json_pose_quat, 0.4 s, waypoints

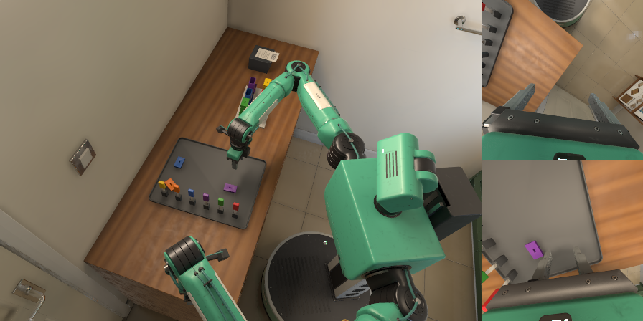R 427 -376 915, -1 0 -100, -54 -84 1, 44. L 618 117 1093, 0 0 -100, 0 100 0, 110. Base. Camera 558 349 2052, -11 -54 -84, -99 11 6
{"right": {"position": [0.427, -0.376, 0.915], "rotation": [0.002, 0.959, -0.284, -0.006], "gripper": 0.044}, "left": {"position": [0.618, 0.117, 1.093], "rotation": [0.001, 0.000, -1.000, -0.001], "gripper": 0.110}, "base": [0.000, 0.000, 0.000]}

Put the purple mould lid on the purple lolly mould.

{"right": {"position": [0.460, -0.304, 0.895], "rotation": [-0.002, 0.985, -0.174, -0.003], "gripper": 0.047}, "left": {"position": [0.618, 0.117, 1.092], "rotation": [0.001, 0.000, -1.000, 0.000]}}
